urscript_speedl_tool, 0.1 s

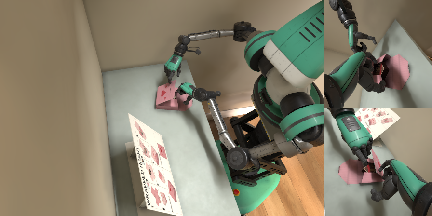R 72 1166 1014, -1 99 -17, -58 -14 -80, 42, tips 15 8 117, 15 85 118, 6 44 74, -10 40 66, -21 39 59. L 113 1191 912, -46 89 7, 33 24 -91, 41, tips 15 -8 117, 15 -85 118, 6 -44 75, -10 -40 66, -21 -39 59. Base. Camera 1263, 0 82 57, 100 0 0

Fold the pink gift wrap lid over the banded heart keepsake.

speedl(in_tool([0.015, -0.017, 0.037, -0.06, 0.08, 0.01]), a=5) # right
rq_move(144) # right
set_thumb([0.000, 0.000, 0.000]) # right
set_index([0.000, 0.000, 0.000]) # right
set_middle([0.000, 0.000, 0.000]) # right
set_ring([0.000, 0.000, 0.000]) # right
set_little([0.000, 0.000, 0.000]) # right
speedl(in_tool([-0.011, 0.007, -0.014, 0.08, 0.30, -0.81]), a=5) # left
rq_move(145) # left
set_thumb([0.000, 0.000, 0.000]) # left
set_index([0.000, 0.000, 0.000]) # left
set_middle([0.000, 0.000, 0.000]) # left
set_ring([0.000, 0.000, 0.000]) # left
set_little([0.000, 0.000, 0.000]) # left
set_base([0.000, 0.000, 0.00])
